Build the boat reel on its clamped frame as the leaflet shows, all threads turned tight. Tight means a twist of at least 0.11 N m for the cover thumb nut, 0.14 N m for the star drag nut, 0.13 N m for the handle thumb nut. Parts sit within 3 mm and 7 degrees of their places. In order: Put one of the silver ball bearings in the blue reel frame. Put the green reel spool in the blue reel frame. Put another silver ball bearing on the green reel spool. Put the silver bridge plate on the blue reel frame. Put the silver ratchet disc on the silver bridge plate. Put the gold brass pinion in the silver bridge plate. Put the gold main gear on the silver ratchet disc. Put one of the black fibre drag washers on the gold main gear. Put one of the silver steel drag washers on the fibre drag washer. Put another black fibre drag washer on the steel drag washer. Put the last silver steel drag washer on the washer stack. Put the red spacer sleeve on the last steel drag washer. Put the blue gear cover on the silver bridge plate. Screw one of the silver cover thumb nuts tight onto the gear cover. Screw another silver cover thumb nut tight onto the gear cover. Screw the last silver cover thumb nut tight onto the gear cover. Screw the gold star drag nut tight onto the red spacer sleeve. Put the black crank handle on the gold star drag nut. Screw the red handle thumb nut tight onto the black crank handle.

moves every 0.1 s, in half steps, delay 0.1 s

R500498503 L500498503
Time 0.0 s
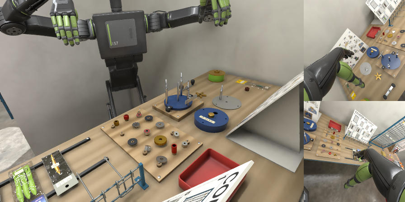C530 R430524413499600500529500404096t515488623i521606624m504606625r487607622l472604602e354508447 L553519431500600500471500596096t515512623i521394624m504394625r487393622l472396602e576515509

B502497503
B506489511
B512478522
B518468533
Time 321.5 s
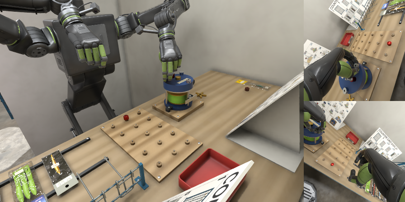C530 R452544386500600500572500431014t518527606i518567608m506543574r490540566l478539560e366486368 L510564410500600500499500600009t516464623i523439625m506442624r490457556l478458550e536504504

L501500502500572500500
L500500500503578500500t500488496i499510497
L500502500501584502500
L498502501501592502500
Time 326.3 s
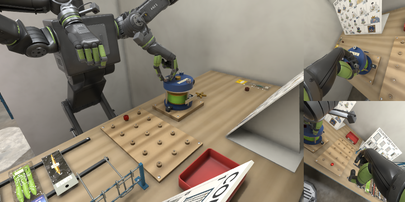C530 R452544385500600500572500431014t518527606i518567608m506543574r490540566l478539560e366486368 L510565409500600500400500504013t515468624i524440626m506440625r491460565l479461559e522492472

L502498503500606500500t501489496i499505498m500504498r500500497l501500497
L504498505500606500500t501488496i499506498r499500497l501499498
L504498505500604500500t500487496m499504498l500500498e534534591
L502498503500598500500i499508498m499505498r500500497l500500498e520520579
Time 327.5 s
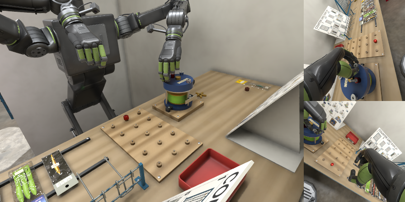C530 R452544385500600500572500431014t518527606i518567608m506543574r490540566l478539560e366486368 L510565409501600499541500591008t515464623i525440625m506443624r490459557l478459552e537508504

L500502503503592500500e500534438
L500502503501600502500
L500502503502606503500
L500502503504610502500e472516400
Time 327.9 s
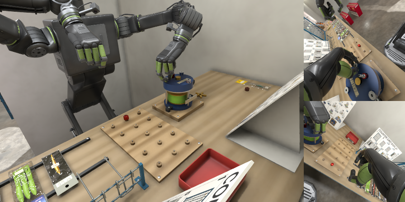C530 R452544385500600500572500431014t518527606i518567608m506543574r490540566l478539560e366486368 L511564409501600499589500546008t515464623i525440625m506442625r490458556l478458551e537516491

L498502504503610500500
L498500504503608500500t502488496i497510497m500507497r500499500e456500401
L499500506504580499500
L499500506503536498500
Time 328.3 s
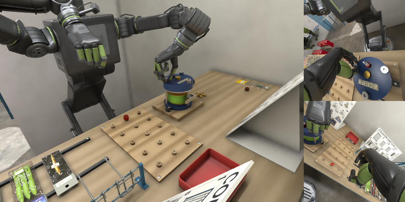C530 R452544385500600500572500431014t518527606i518567608m506543574r490540566l478539560e366486368 L510565408500600498594500467008t514464623i524441625m506442625r490458556l478458551e530518470

L499500506502510499500t503492498i499507498m501504499
Lt503490497
Lt503488496i498508497m500505498
L501500504500494500500t501494498i499503499m500502499
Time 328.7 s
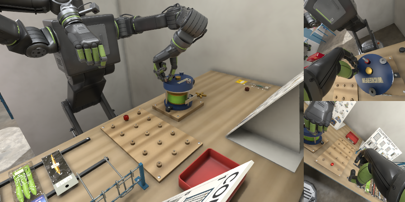C530 R452544385500600500572500431014t518527606i518567608m506543574r490540566l478539560e366486368 L510565408500600499587499451009t514466624i524442625m506442625r490457556l478458551e528518466

L502500503500486500500t499500500i500499500m499500500
L502496503500458500500t500502500i500497500m500498500
L504490505500418500500t501504500i500496500m500496500e533496565
L504488505500394500500t501503500e539490591
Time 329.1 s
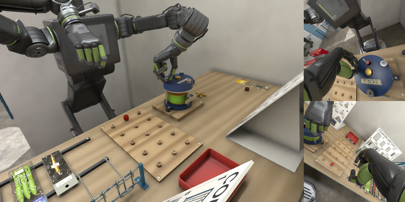C530 R452544385500600500572500431014t518527606i518567608m506543574r490540566l478539560e366486368 L510564409500600499594499465011t513467624i524440625m506441625r490457556l478458551e529518470

L501486504498388501500t500501500e534484601
L501486504498386501500e525480603
L500490503498386501500m500502499e515474595
L498494501498394501500e504462576
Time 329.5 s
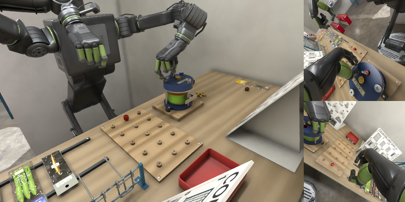C530 R452544386500600500572500431014t518527606i518567608m506543574r490540566l478539560e366486368 L511562409501600500590499543018t514469624i524436625m506437625r490457556l478458551e536514490

L497496502497406502500e495450561
L497496502496416501500
L498496501497424500500i499501500
L498496501498430501500e477440506
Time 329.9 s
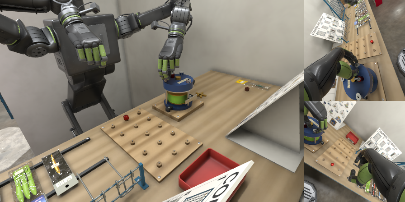C530 R452544386500600500572500431014t518527606i518567608m506543574r490540566l478539560e366486368 L511562410501600500539500592016t513469624i524436625m506439625r490457556l478458551e536505504

L497496502498432501500
L497496502500430500500m500499500e486470488
L496498501500426500500i500499500e501504477
L497498500497424500500t501501500m500498500r500502503l501502503e507520465
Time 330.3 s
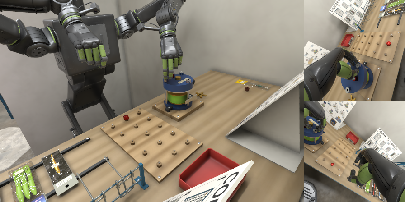C530 R452544386500600500572500431014t518527606i518567608m506543574r490540566l478539560e367486368 L511562410500600500489500599016t513469624i523437625m506438625r490457556l478458551e532494504

L497496500497416500500m500498501r500503504l500501503e497506445
L497496500500400500500t501502501r500502507l500501503
L494500499500392500500l501503504
L494504499500388500500r500500504l501502504e454474395
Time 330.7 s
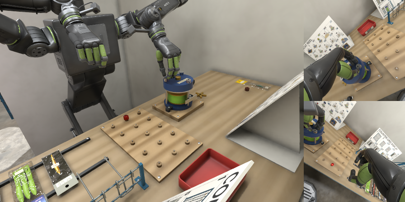C530 R453544386500600500572500431014t518527606i518567608m506543574r490540566l478539560e367486368 L511562410500600500431500572019t514470624i523436625m506436625r490460561l478459554e531495493

L494510499500388500500
L496512501500388500500r500500502l500500502e444488402
L497510502501416502500e457492430
L498502501502462499500l500500502
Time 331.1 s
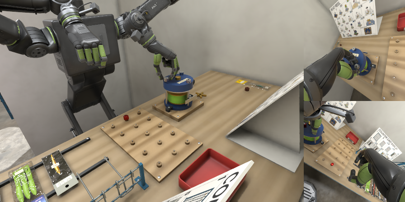C530 R452544385500600500572500431014t518527606i518567608m506543574r490540566l478539560e366486368 L510564410500600499400500498020t514471625i523436625m506436625r490460565l478461558e521491471

hold
L499500506
Lt501497500i500501500m500502500
L500498503500502503500t501494500i500505500m500505500
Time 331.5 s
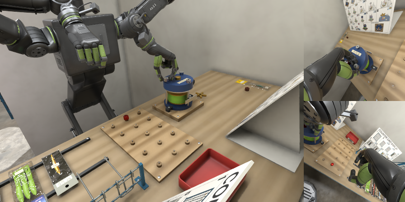C530 R452544386500600500572500431014t518527606i518567608m506543574r490540566l478539560e367486368 L510565410501600500402501481020t514471625i523436625m506436625r490460566l478461560e518491467

L500498503500508503500t500494500m500505500
L500498503500520500500t500497500m500502500
L500498503500530500500t501494498i500502499m500501499
L501498504500554500500t501489496i499505498m500503498r500500497l501499498
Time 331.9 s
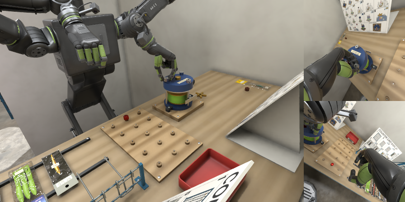C530 R452544385500600500572500431014t518527606i518567608m506543574r490540566l478539560e366486368 L510565410500600500401500488012t515467625i524439626m506441626r490460566l478461560e519491469

L502498503500584500500t501484494i499507497m500506497
L504498505500602500500i499508497r500500497l501499497e543510587
L504496505499606498500t501485495i499509497m500506498r500500497
L505496504499606498500l501500498e540526599
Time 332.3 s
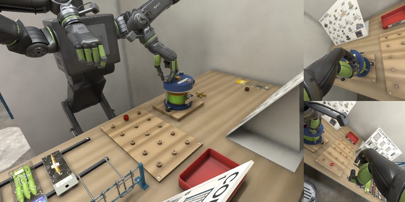C530 R452544385500600500572500431014t518527606i518567608m506543574r490540566l478539560e366486368 L510565410499600500410499543009t516465624i524440625m506442624r490460563l479460557e526492482

L504498502500606500500r500500497l500500498
L504498502500596500500t500485495m500504498l500500498e521524574
L502498503500584500500r500499497l500500498
L502498503500574500500
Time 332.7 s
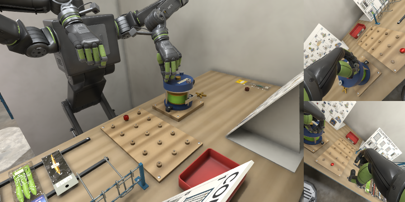C530 R452544386500600500572500431014t518527606i518567608m506543574r490540566l478539560e366486368 L510565410500600500465500594008t516464624i524439625m506443624r490460560l479460555e533497500

L501498502498572501500m500505498r500499498l500499498
L501500502498572501500e517552510
L501500502500570500500
L501500502501572502500t500487495r500499499l500499499
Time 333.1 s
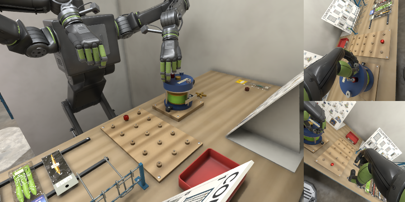C530 R452544386500600500572500431014t518527606i518567608m506543574r490540566l478539560e366486368 L510565410500600499519500598008t516463624i525439625m506442625r490459557l478459552e536505505

L500500503501578502500
L500500503501584502500
L500502503503594500500i497511496r500499499
L498502504503604500500e489528414
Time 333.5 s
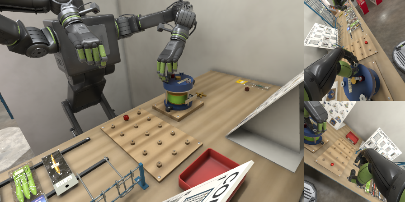C530 R452544385500600500572500431014t518527606i518567608m506543574r490540566l478539560e366486368 L511565409500600499570500572008t516463624i525439625m506442625r490458556l478458551e538515499

L498500504503610500500
L496500505503610500500e469510396
L496500505503608500500
L496500505503604500500e456502406
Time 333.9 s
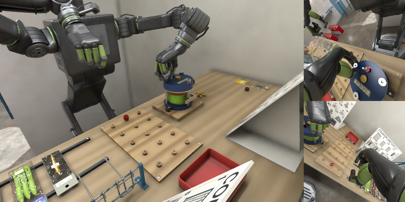C530 R452544385500600500572500431014t518527606i518567608m506543574r490540566l478539560e366486368 L511565408500600499600500501008t515464624i524440625m506442625r490457556l478458551e534519479

L499500506502566499500i499509497m500506497
L499498506502526499500
hold
hold
